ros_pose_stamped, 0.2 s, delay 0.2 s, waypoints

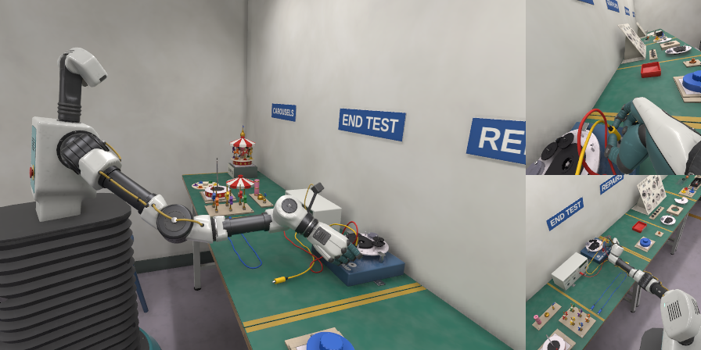R 570 -764 872, 75 -28 -60, -35 -94 0, 3, tips 17 34 106, 18 58 109, 7 45 65, -10 42 57, -22 41 52. Base. Camera -118 -1174 1281, 63 74 -25, 77 -64 3
pose: {position: {x: 0.5702, y: -0.7639, z: 0.8724}, orientation: {x: 0.880, y: -0.157, z: 0.441, w: 0.079}}
gripper: {position: 0.0025}
thumb: {thumb_x: 0.0170, thumb_y: 0.0337, thumb_z: 0.1064}
index: {index_x: 0.0182, index_y: 0.0579, index_z: 0.1086}
middle: {middle_x: 0.0067, middle_y: 0.0446, middle_z: 0.0645}
ring: {ring_x: -0.0101, ring_y: 0.0420, ring_z: 0.0575}
little: {little_x: -0.0216, little_y: 0.0411, little_z: 0.0523}
base: {forward: 0.0000, left: 0.0000, turn_left: 0.000}

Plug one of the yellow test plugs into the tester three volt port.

pose: {position: {x: 0.5725, y: -0.7655, z: 0.8644}, orientation: {x: 0.860, y: -0.156, z: 0.479, w: 0.081}}
gripper: {position: 0.0005}
thumb: {thumb_x: 0.0174, thumb_y: 0.0378, thumb_z: 0.1042}
index: {index_x: 0.0191, index_y: 0.0529, index_z: 0.1059}
middle: {middle_x: 0.0067, middle_y: 0.0448, middle_z: 0.0633}
ring: {ring_x: -0.0106, ring_y: 0.0424, ring_z: 0.0574}
little: {little_x: -0.0216, little_y: 0.0416, little_z: 0.0512}
base: {forward: 0.0001, left: 0.0001, turn_left: 0.000}
